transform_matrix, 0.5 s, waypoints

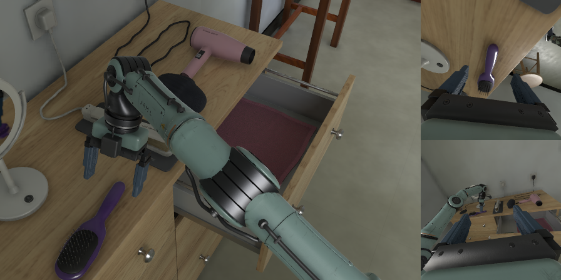R 228 -62 324, 55 83 -7, 83 -56 -9, 94. L 413 518 71, -26 28 -93, -57 -81 -8, 94. Camera -156 499 779, 65 -20 -73, -27 -96 3
right matrix: 0.112 0.827 0.551 0.228 0.009 -0.555 0.832 -0.062 0.994 -0.088 -0.070 0.324; gripper: 0.094
left matrix: 0.776 -0.574 -0.261 0.413 -0.510 -0.815 0.276 0.518 -0.371 -0.081 -0.925 0.071; gripper: 0.094

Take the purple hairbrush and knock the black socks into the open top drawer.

right matrix: 0.113 0.827 0.551 0.228 0.009 -0.555 0.832 -0.062 0.994 -0.089 -0.070 0.324
left matrix: 0.776 -0.574 -0.261 0.412 -0.510 -0.815 0.277 0.524 -0.372 -0.081 -0.925 0.049; gripper: 0.042
